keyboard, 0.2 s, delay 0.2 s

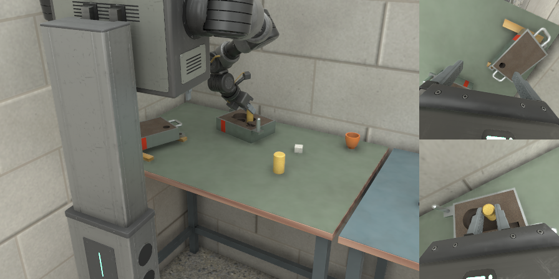R 142 637 1603, 54 70 47, 66 0 -75, 25. L -137 515 1457, 0 100 0, -88 0 48, 110. Base. Camera 732, -1 43 90, 100 2 0

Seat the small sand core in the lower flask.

R> f5 x3
